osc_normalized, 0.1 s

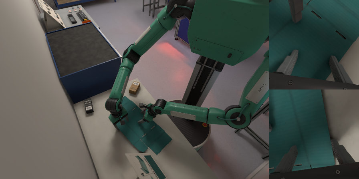R 565 -310 24, -5 17 -98, 95 -28 -10, 75. L 450 -234 18, 17 -51 -84, -95 -31 0, 70. Camera 898 31 927, -53 -37 -76, -56 83 -1

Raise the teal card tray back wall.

[0.002, -0.001, 0.027, 0.009, 0.027, -0.010, -0.31, 0.000, 0.000, 0.000, 0.000, 0.000, 0.000, -0.27]
